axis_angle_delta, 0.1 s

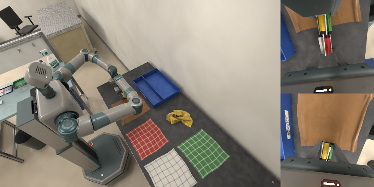R 508 111 49, 0 0 -100, -100 0 0, 54. L 509 250 48, 0 0 -100, -100 -1 0, 52. Base. Camera 322 -797 1150, 23 60 -77, 85 -50 -13

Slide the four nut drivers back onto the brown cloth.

right position: 0.5 -4.5 0.1; rotation: -0.97 0.01 -0.25 0.3; gripper: 5.2
left position: 0.4 -4.5 0.1; rotation: -0.62 0.49 -0.61 0.4; gripper: 5.0
base: 0.0 0.0 0.0
